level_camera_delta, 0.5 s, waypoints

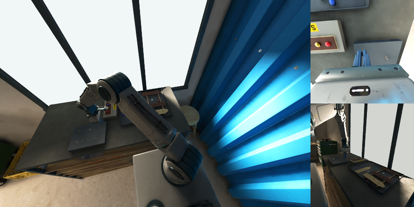R -408 688 395, 0 100 0, 25 0 -97, 5. Base. Camera 769, 0 77 64, 100 0 0

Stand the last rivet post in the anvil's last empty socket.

R461526473500500500495 B500500500
